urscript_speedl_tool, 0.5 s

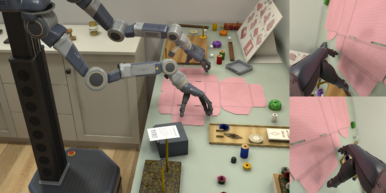R 175 943 1329, 2 89 -46, 96 10 25, 96, tips 15 -13 122, 21 104 125, 4 105 125, -13 107 121, -28 104 102. L 233 945 1759, 14 89 44, -86 -11 50, 96, tips 15 12 123, 24 -105 124, 6 -106 125, -10 -40 66, -21 -39 60. Base. Camera 978, -2 54 84, 100 4 0

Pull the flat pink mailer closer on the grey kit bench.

speedl(in_tool([0.017, 0.001, 0.031, 0.00, 0.00, 0.00]), a=5) # right
rq_move(0) # right
set_thumb([0.000, -0.005, 0.001]) # right
set_index([0.000, 0.005, -0.002]) # right
set_middle([0.000, 0.000, 0.000]) # right
set_ring([0.000, 0.000, 0.000]) # right
set_little([0.000, 0.000, 0.000]) # right
speedl(in_tool([0.016, -0.003, 0.031, 0.00, 0.00, 0.00]), a=5) # left
rq_move(0) # left
set_thumb([0.000, 0.000, 0.000]) # left
set_index([0.000, 0.000, 0.000]) # left
set_middle([0.000, 0.000, 0.000]) # left
set_ring([0.000, 0.000, 0.000]) # left
set_little([0.000, 0.000, 0.000]) # left
set_base([0.000, 0.000, 0.000])
